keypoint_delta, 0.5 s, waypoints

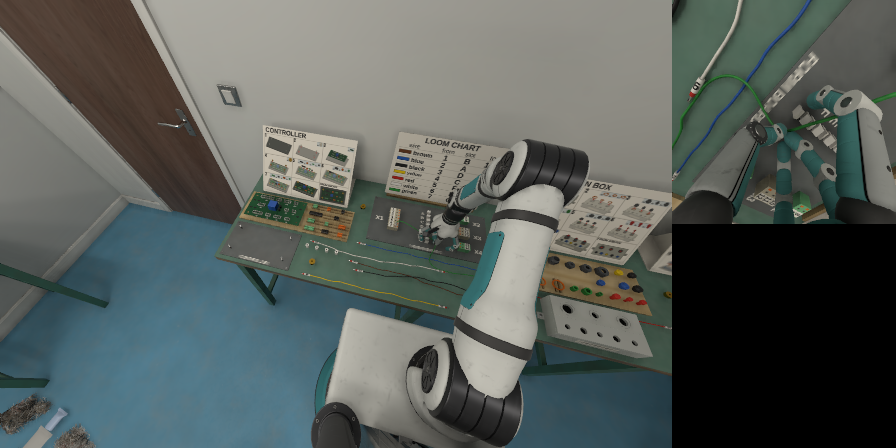R 410 871 497, 0 100 0, 44 0 90, 7, tips 0 -8 147, 52 -17 146, 4 7 147, -11 15 147, -53 -17 147. Base. Camera 1760, 0 83 55, 100 0 0

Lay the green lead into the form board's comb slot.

R498517498503500504499499495t500501500i501500500m500499499r500500500l500500500 B500500500
